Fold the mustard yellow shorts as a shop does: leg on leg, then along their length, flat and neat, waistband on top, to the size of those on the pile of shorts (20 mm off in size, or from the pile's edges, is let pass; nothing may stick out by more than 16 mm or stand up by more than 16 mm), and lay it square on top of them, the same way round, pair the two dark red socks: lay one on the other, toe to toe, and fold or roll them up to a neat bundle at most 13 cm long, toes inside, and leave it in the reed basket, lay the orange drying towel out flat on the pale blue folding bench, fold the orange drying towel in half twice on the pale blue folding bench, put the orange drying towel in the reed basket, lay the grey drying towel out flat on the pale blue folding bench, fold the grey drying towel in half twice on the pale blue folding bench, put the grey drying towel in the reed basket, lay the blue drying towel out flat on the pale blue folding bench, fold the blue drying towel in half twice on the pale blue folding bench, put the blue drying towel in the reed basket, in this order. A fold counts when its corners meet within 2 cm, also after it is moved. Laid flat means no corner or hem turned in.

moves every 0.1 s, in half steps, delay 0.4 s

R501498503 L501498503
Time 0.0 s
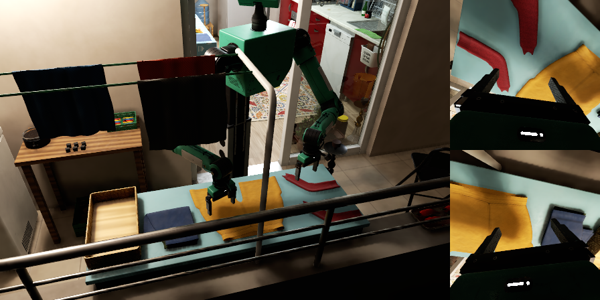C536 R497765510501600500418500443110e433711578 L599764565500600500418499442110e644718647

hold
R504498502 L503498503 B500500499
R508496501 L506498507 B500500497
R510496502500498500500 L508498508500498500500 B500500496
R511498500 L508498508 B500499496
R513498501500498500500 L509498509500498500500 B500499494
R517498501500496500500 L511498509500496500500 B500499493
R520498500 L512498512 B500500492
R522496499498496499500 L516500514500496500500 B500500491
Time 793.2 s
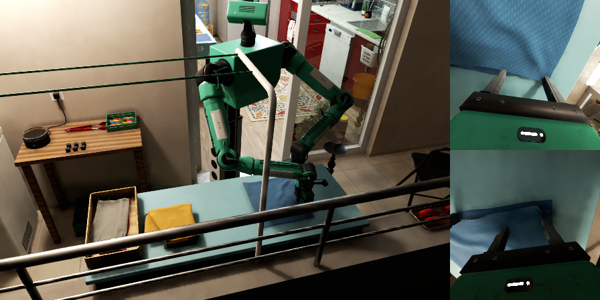C536 R596802549499600500522500402073e504738563 L595804598500600501478499598081e657712656

hold
hold
hold
L499500502
hold
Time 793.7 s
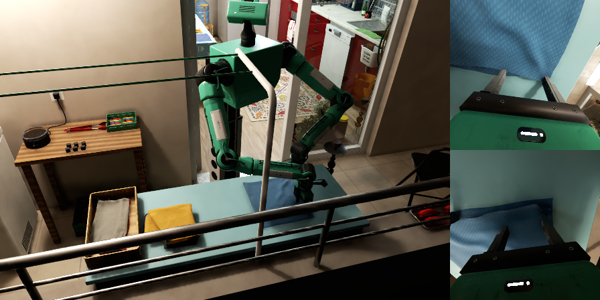C536 R595802549499600500522500402073e503738563 L595804598500600501478499598081e657712656

L499502502
hold
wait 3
L499500502
hold
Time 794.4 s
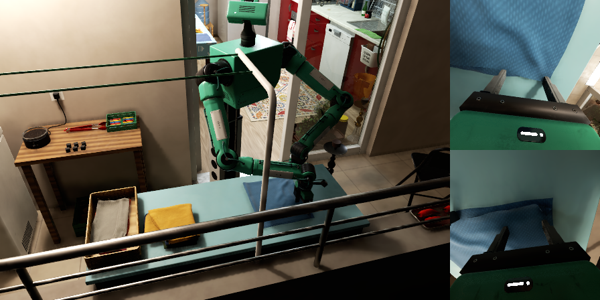C536 R595802549499600500522500402073e503738563 L595805598500600501478499598081e657712656

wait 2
R499504502
R502510501
R502510501499500497500 L499500502
R502510501
L497500501
hold
L499502502
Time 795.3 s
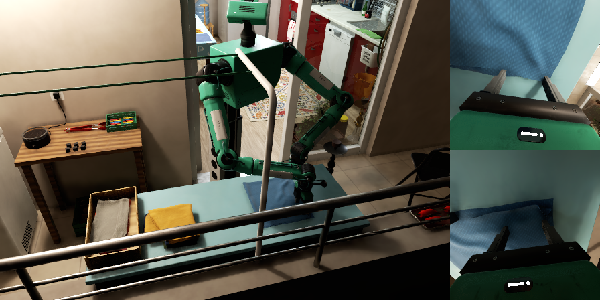C536 R596804549499600500522500402073e504738563 L595805598500600501478499598081e657712656

R499498502
L499500502
hold
R501498503
R505498502
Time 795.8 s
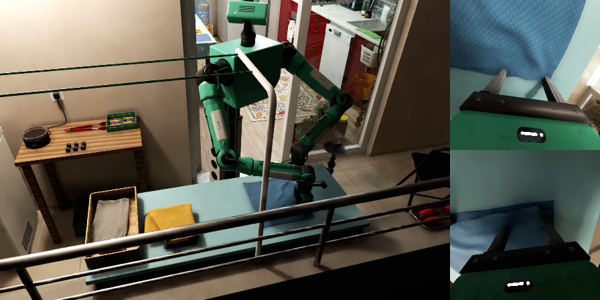C536 R596805549500600500522500402073e504738564 L595805598500600501478499598081e657712656

R510498502
R510498502
R510498502
R510498502
R512498503
R512496503
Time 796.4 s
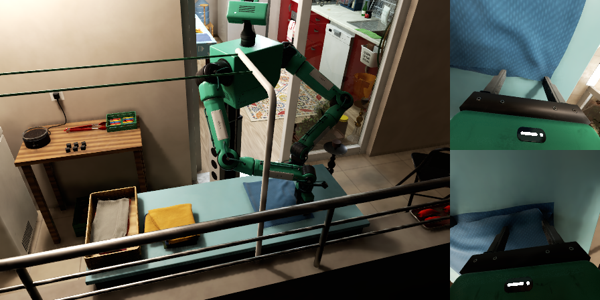C536 R597805549500600500522500402073e505738564 L595805598500600501478499598081e657712656

R511496500
R511498500
R511498500
R510498502
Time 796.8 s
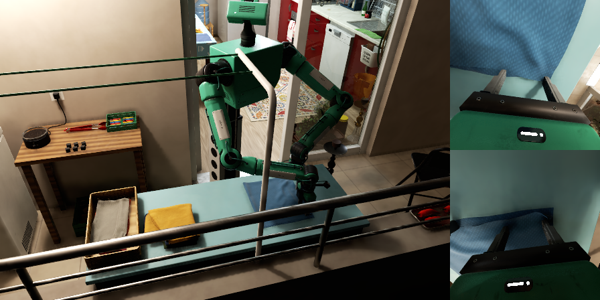C536 R600805550500600500522500402073e508738565 L595805598500600501478499598081e657712656

R512498503
R512498503
R511496500
R509496500
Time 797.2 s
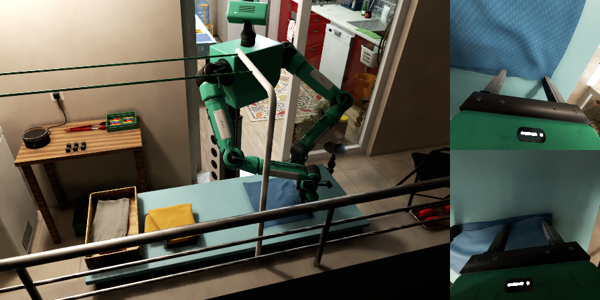C536 R603805550500600500522500402073e511737565 L595805598500600501478499598081e657712656

R511496500
R510496502
R508496501
R504498500
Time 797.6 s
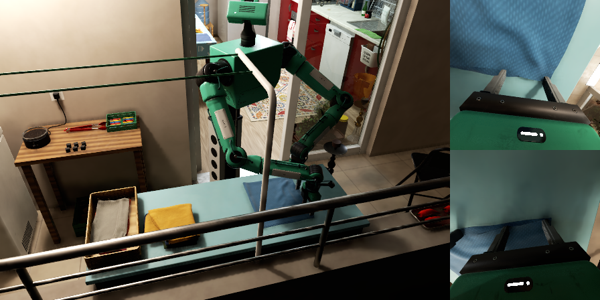C536 R605805550500600500522500403073e513737566 L595805598500600501478499598081e657712656

hold
hold
hold
R499500502
